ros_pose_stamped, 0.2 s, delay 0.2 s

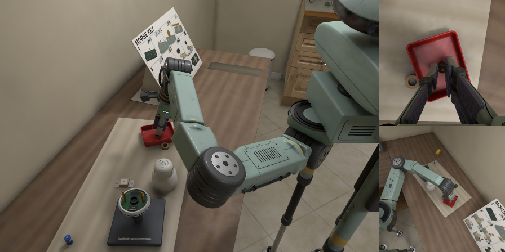R 657 -163 47, 27 -10 -96, -2 -99 10, 12. Base. Camera 553 578 664, 0 -77 -63, -100 0 0
pose: {position: {x: 0.6571, y: -0.1626, z: 0.0473}, orientation: {x: 0.989, y: -0.005, z: 0.138, w: 0.052}}
gripper: {position: 0.0120}
base: {forward: 0.0000, left: 0.0000, turn_left: 0.000}

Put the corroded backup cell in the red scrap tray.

pose: {position: {x: 0.6571, y: -0.1626, z: 0.0460}, orientation: {x: 0.989, y: -0.005, z: 0.139, w: 0.052}}
gripper: {position: 0.0301}
